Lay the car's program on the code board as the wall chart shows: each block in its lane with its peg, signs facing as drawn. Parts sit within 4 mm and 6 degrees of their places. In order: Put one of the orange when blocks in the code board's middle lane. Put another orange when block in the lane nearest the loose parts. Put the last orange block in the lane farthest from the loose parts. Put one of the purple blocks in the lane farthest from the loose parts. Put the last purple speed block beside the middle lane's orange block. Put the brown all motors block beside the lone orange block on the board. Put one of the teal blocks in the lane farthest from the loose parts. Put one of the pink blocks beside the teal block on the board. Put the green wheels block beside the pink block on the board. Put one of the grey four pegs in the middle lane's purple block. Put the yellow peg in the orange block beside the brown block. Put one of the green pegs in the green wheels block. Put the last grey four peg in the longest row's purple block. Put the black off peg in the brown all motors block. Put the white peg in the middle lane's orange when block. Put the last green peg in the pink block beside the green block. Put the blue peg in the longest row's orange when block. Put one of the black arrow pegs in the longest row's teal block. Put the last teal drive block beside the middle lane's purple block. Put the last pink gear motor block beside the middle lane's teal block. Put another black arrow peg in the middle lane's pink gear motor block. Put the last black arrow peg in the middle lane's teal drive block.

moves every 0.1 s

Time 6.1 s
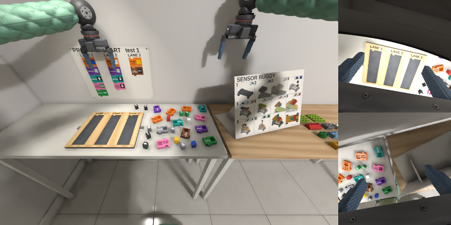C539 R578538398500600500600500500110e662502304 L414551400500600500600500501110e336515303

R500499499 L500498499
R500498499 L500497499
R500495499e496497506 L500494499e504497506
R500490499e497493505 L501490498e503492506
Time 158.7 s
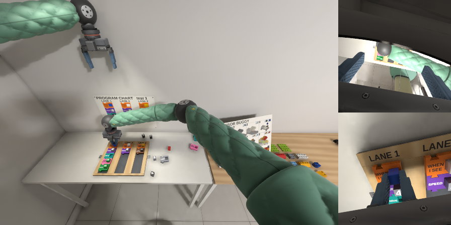C539 R401682374491599492600509500019e525587354 L416551399500600500600500501110e338515302

R502503500504500496500
R500504499506501494500
R500503499506500494500
R500503499505500496500
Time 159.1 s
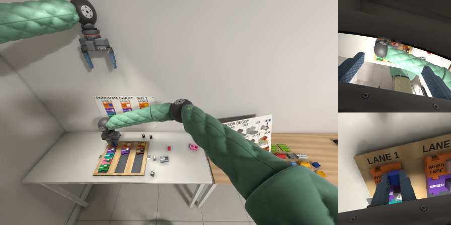C539 R401684374499600499600501501019e520585353 L416551399500600500600500501110e338515302

hold
hold
hold
hold
R501498499500500500500
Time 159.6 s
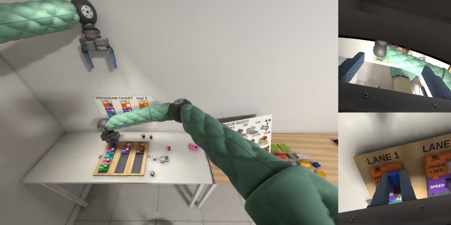C539 R401685373499600500600501500019e519585353 L416551400500600500600500501110e338515302

hold
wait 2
R501498499500500500511
hold
hold
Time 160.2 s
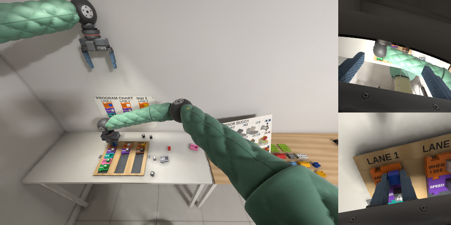C539 R401685373499600499600501500030e519585353 L416551399500600500600500501110e338515302

hold
hold
R501495498501500500500
R501491499
R503487500501499500500
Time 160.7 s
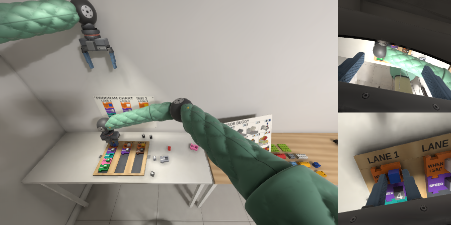C539 R401683373499600500600501500030e519584353 L416551399500600500600500501110e338515302

R506485502500498500500
R516486507500495500500
R528489513500491500500
R543492521500485500500
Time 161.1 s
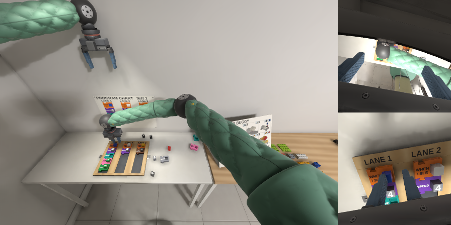C539 R408678377500600501600500508030e526580356 L416551399500600500600500501110e338515302

R555495526500481500500
R561497530500479500500
R560499529499479499500
R556500527500481499500
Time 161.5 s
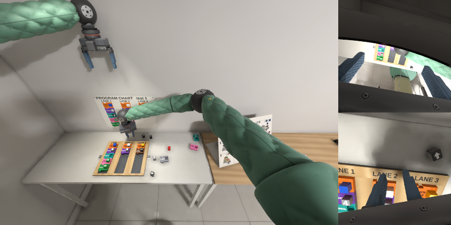C539 R431677389500600500593500538030e547576361 L416551399500600500600500501110e338515302

R549501524500483500500
R537501517500487500500
R524501511500492499500
R512500505500496499500
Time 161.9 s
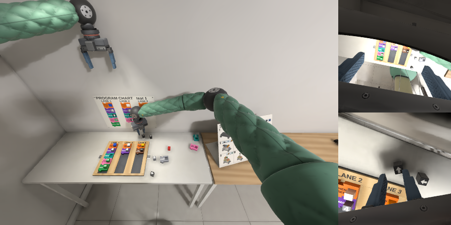C539 R447678398500600500583500555030e560575362 L415550399500600500600500501110e337515301

hold
hold
hold
R502507499
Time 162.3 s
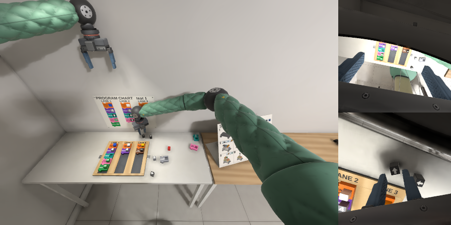C539 R448678398500600500583500556030e561575362 L415551399500600500600500501110e337515301

R502516499500499500500
R501519499
R500514499
R500508499
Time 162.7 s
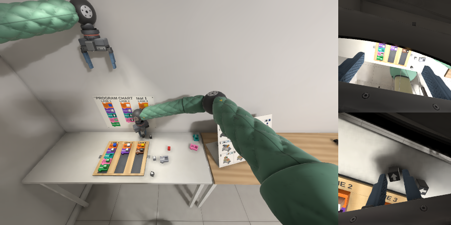C539 R449686398500600500582500557030e559580362 L415551399500600500600500501110e337515301

R500505499
hold
hold
hold
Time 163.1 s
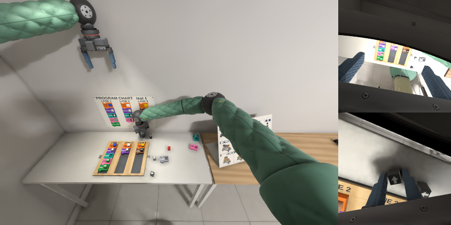C539 R448687398500600500582500557030e559581361 L415551399500600500600500501110e337515301

hold
R501499499500500501470
hold
hold
hold
